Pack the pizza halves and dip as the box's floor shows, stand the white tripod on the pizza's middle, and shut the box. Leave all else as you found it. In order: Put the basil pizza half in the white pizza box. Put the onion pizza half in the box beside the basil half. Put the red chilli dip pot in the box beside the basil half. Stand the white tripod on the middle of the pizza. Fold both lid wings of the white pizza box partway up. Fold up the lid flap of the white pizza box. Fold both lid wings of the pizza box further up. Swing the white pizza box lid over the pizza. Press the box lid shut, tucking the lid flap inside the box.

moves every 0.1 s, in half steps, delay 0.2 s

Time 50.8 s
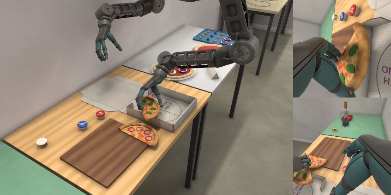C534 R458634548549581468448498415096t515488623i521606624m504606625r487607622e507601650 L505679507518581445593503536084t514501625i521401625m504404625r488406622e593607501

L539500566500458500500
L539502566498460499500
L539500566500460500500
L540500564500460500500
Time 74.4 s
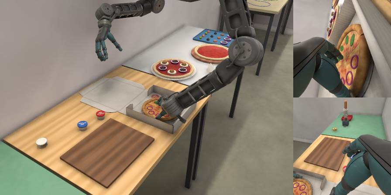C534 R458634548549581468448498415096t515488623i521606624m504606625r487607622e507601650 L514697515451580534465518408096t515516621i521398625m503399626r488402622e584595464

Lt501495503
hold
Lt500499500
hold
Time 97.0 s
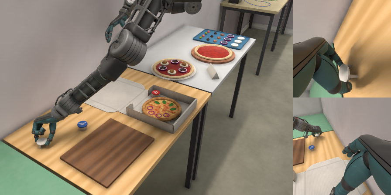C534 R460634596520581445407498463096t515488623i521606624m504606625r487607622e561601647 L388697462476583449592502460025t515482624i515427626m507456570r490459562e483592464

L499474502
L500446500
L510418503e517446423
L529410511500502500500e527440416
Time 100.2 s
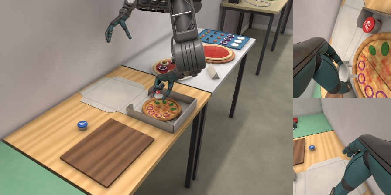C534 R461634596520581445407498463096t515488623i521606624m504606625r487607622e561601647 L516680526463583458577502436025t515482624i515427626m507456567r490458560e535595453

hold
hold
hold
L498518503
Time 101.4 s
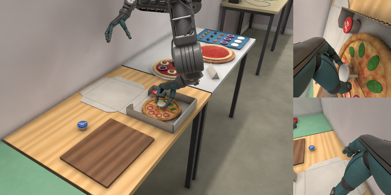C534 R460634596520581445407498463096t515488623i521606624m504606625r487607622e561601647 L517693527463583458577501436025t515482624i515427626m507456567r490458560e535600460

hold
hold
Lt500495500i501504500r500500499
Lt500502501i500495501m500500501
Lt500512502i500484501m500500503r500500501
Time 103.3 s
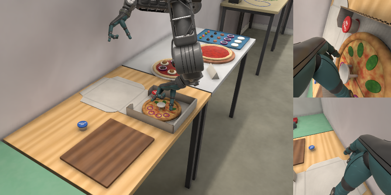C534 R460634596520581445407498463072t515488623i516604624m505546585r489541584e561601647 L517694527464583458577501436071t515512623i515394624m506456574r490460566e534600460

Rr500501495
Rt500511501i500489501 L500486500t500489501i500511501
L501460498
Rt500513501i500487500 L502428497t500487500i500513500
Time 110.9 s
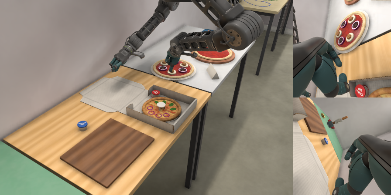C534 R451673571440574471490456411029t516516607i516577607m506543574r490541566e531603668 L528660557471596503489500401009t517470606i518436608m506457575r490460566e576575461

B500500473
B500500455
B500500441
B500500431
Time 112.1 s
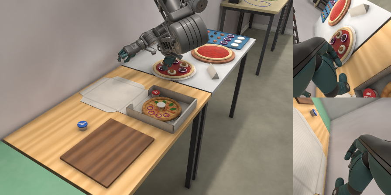C534 R460673604433574498454456423029t516516607i516577607m506543574r490541566e573603659 L524660559475596515449500414009t517470606i518436608m506457575r490460566e528575452

hold
hold
hold
hold
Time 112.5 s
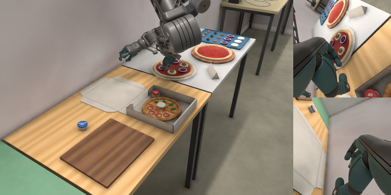C534 R461673605433574499453456423029t516516607i516577607m506543574r490541566e575603659 L524660559475596516447500415009t517470606i518436608m506457575r490460566e527575452

hold
R500510500e500510500 L500510500e500510500
R500526500e500526500 L500526500e500526500
R500542500e500542500 L500542500e500542500
R500548500e500548500 L500548500e500548500
R500548500e500548500 L500548500e500548500
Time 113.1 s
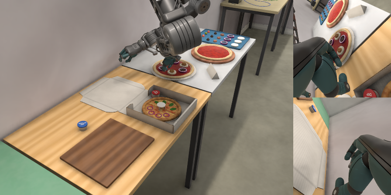C534 R461676605433574499453457423029t516516607i516577607m506543574r490541566e575607658 L524664559475596516447500415009t517470606i518436608m506457575r490460566e527579452

R500538500e500540503 L500538500e500540500
R500520500e500524503 L500520500e501522498
hold
hold
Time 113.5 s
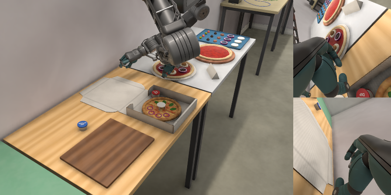C534 R461685605433574499453456423029t516516607i516577607m506543574r490541566e575615659 L524672559475596516447500415009t517470606i518436608m506457575r490460566e527587452

hold
hold
R501512498 L500522500
R502524497 L500546500
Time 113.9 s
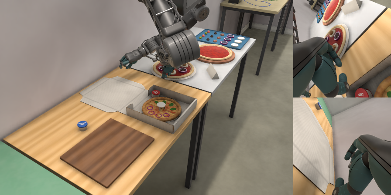C534 R461685605433574499453456423029t516516607i516577607m506543574r490541566e575615659 L524672559475596516447500415009t517470606i518436608m506457575r490460566e527587452

R504534495 L500562500
R502536494500502500500 L501566498
R502538497 L501568498500502500500
R504538495 L501568498
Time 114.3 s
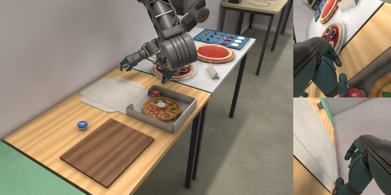C534 R461691604433574499452457424029t516516607i516577607m506543574r490541566e575617654 L524683559475595516447500415009t517470606i518436608m506457575r490460566e525592455

R502534497 L500560500
R502526497 L502550501
R502514497 L500532500
L500514500
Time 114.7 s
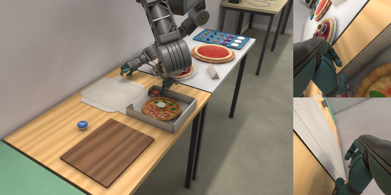C534 R462697603433574500452456424029t516516607i516577607m506543574r490541566e574619648 L524695559475595516447500415009t517470606i518436608m506457575r490460566e522598458

hold
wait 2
Lt500495500i500505500
hold
Li500505500
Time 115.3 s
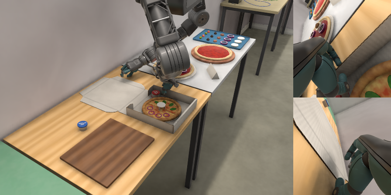C534 R462698603433574500452457424029t516516607i516577607m506543574r490541566e574619648 L524697560475595516447500415007t517469606i518436608m506457574r490460566e521599459

Li500505500
Li500505500
Lt500499500i500505500
Lt501498500i501505500
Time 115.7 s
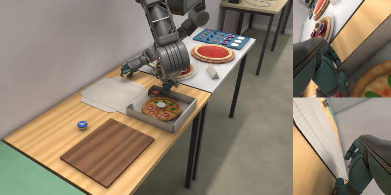C534 R462698603433574500452457424029t516516607i516577607m506543574r490541566e574619648 L524697560475595516447500415000t517465606i518443608m506457574r490460566e521599459

Lt501497500i501505499
Lt500497500
Lt500501500i500501500
Lt500499498i500503498m500499500r500500499
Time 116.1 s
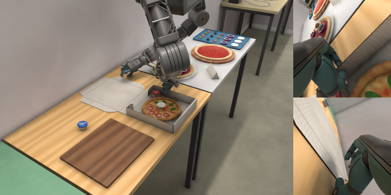C534 R462698603433574500452457424029t516516607i516577607m506543574r490541566e574619648 L524697560475595516447500415000t518463607i519447608m506457574r490460566e521599459

Lt501496497i501505497m500500497r500500497
Lt501494497i502507496
Li501506496m500500497r500500497
Lt500496499i500505498m500500497r500500497
Lt500497499i499504498m500500497
Lt500498499i500503498m500500497r500500497
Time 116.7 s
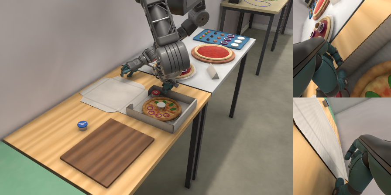C534 R462698603433574500452457424029t516516607i516577607m506543574r490541566e574619648 L524697559475595516447500415000t518462605i520448608m506456570r490460563e521599459

Li501503498m500500497r500499498
L498494499m500499498
L498484499
L500476500
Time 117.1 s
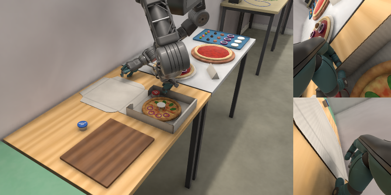C534 R462698603433574500452457424029t516516607i516577607m506543574r490541566e574619648 L524697559475595516446500416000t517463606i519448608m506456566r490459559e521599459

L500472500
R495500494 L502478501
R487502483
R483500473 L502496501t500496499i500504498
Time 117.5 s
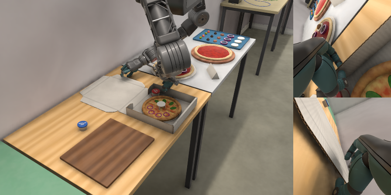C534 R462698603433574500452457424029t516516607i516577607m506543574r490541566e574619648 L524693559475596516446500416000t518463606i520448608m506456566r490459559e522597458

R482502470 Lr499499499
R485500477 L499504502t501495498i501505497m500500499r499499498
R491500489 L499516502t501494497i501506497m500500498
R500492497504500505500 L500524500t501494496i501507496r500499498
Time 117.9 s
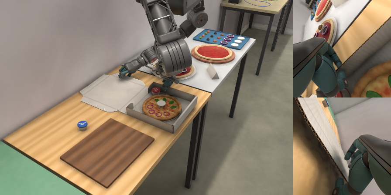C534 R459698598433574500452457424029t516516607i516577607m506543574r490541566e570621645 L525692559475595516446500416000t518463607i519448608m506456566r490458558e522597457

R507478498508500513500 L501526498t501493496m500499498
R513452489512500521500 L500520497
R519424484515500523500 L498512499
R527404483517500525500 Li502507495
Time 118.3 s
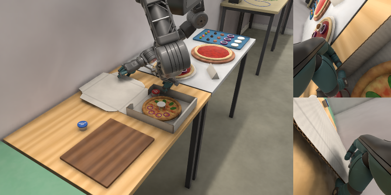C534 R458696598431572501454457423029t516516607i516577607m506543574r490541566e572621643 L525695560475595516447500415000t518463606i519448608m506455564r490457556e521598458

R535400479516500526500
R542402474516500526500
R546406467514500525500
R554412463514500525500
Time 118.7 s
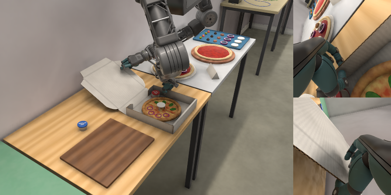C534 R464676594418557509462458418029t516516607i516577607m506543574r490541566e589615635 L524697560475595516447500415000t519463606i524449608m506455563r490457556e521599459

R561420458514500525500t499500500
R569428454515500523500
R574436450515500523500
R571448453513500522500
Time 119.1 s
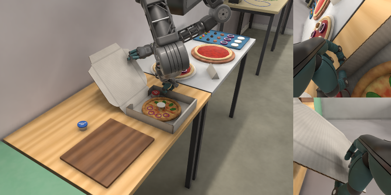C534 R475659587410542514468461414030t517516607i516577607m506543574r490541566e604604623 L524697560475595516447500415000t519463606i524449608m506455563r490457556e521599459

R562460459510500520500e540442452
R542474474508500513500e525462476
R519488487t498501499e511482491
R505496496e502496497
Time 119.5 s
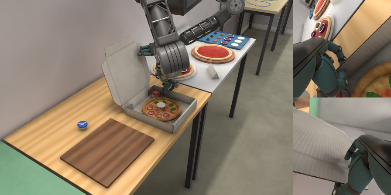C534 R488649579405527517474464410030t517515607i516577607m506543574r490541566e613592613 L524697560475595516447500415000t519463606i524449608m506455563r490457556e521599459

Lt501493497i497508495
R501500498500500500500
hold
Li501505497
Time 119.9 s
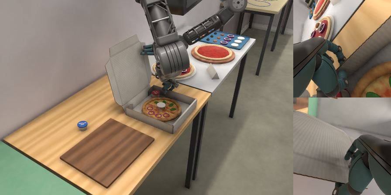C534 R489648578405526517474465410029t516516607i516577607m506543574r490541566e613592612 L524697559475595516447500415000t518463606i522449608m506455563r490457556e521599459

R496502502t499500500 Lt502494498i501504498
R483512510496500495500 Lt500498499i500502499
R465526521494500488500 Lt500501500i500499500
R446542533490500483500 Lt500504500i499497500
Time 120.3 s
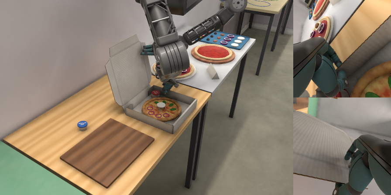C534 R488649578405526517474465410029t515516607i516577607m506543574r490541566e613593613 L525697559475595516446500416000t518463606i519449608m506455563r490457556e521599459

R437552538488500479500t501500500 Lt500506500i499495500
R432554542487500478500 Lt499517501i498480499m500502504r500502504
R432554542488500476500t502500500 L500496500t498519504i498478500m500501504r500501505
R437560538485500477500 L501474498t498512501i498481499m500502507r500501505e511486491
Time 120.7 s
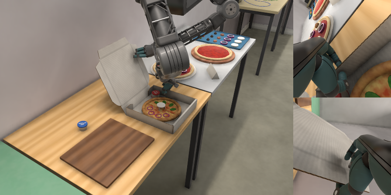C534 R477658585409540514469461413029t514516607i516577607m506543574r490541566e604605623 L524697559475595516447500416008t518471606i518441608m506455564r490457557e521599459

R442566535485500477500t502500500 L497448498t498505500i499491500m500501507r500501505e516472482
R450574531487500478500 L485424494503500500500t499501498m500500506r500501505
R457580528488500476500 L467416491506498502500t499501499m500499504
R462586524487500478500 L436434486512498504500t501501499
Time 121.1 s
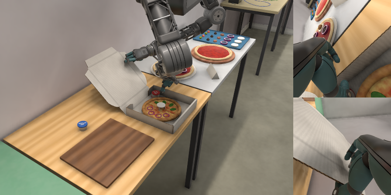C534 R465672592417554510463458417029t516516607i516577607m506543574r490541566e589614636 L523688559475595516447501416029t515483607i516423607m506457572r490459564e522595456

R467584521487500478500 L414458482518498506500
R475572517489502482500 L394476479521498505500
R482554511492502487500t499500500 L392480478524498505500
R495530504496500492500 L394480479524498505500
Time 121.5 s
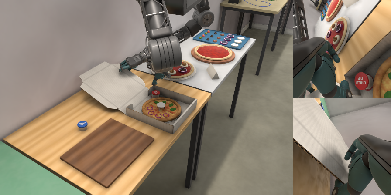C534 R459688596425566505457457421029t517516607i516577607m506543574r490541566e577620642 L508678556472592526448508415030t516484607i516422607m506456574r490459566e507589447

L397480479522498507500
R500500500 L395480480521498505500
L397484479522498504500
L393488476521498505500
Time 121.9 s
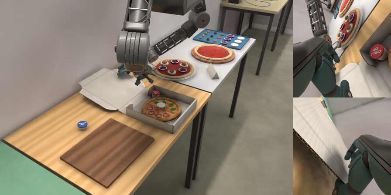C534 R458692597428569503455457422029t516516607i516577607m506543574r490541566e574620643 L487673553469586539448519417030t516484607i516422607m506456574r490459566e483581443

L393492476519498504500
L397500479518498503500
L397508479516498502500
L399516478514500501500
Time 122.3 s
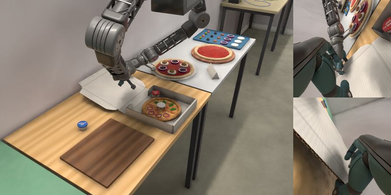C534 R458692596428569503455457422029t516516607i516577607m506543574r490541566e574620642 L466672548466580550449529419030t516484607i516422607m506456574r490459566e465573445

L402522478513500499500
L401526480512500501500
L403528481512500501500
L402528478510500500500
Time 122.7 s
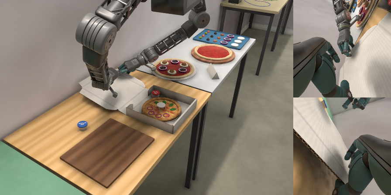C534 R458692596428569503455457422029t516516607i516577607m506543574r490541566e574620643 L446675544466574557449537422030t516484607i516422607m506456574r490459566e460575448

L405532477510500500500
L417548484507500500500
L436566496507500500500
L468572514
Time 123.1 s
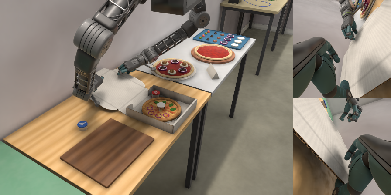C534 R458692596428569503455457422029t516516607i516577607m506543574r490541566e574620643 L427682540466570563449542425030t516484607i516422607m506456574r490459566e456582454

L492566524
L514540532
L520516534
L515500523
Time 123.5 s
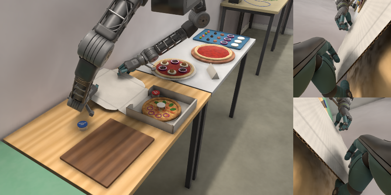C534 R458692597428569503455457422029t516516607i516577607m506543574r490541566e574621642 L424695545466569564449544426030t516484607i516422607m506456574r490459566e456594464

hold
hold
R500500500
hold
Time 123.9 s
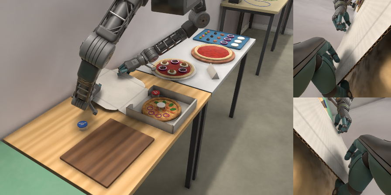C534 R458692596428569503455457422029t516516607i516577607m506543574r490541566e574621643 L426695548466569564449543426030t516484607i516422607m506456574r490459566e457595464

R499506502501500496500 L499504502496500499500
R498514503502502487500 L496512505487500498500
R495522504507502480500 L496518509478500499500
R493524502515502476500 L497522510470500503500
R493524500523502475500 L499522509469500509500
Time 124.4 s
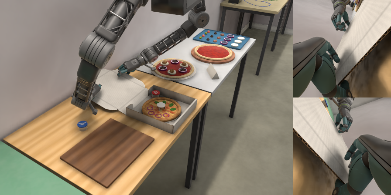C534 R458694597432573504452460422029t516516607i516577607m506543574r490541566e571621646 L426696548466573560449540423030t516484607i516422607m506456574r490459566e455594464

R494518498529502477500 L500520507467500515500
R495514496530500480500 L502516507469500519500t499500500i500499501
R498512496530500480500 L504514505467500521500t498499500
R496508495533500479500i500501501 L505510506467500521500t497499499
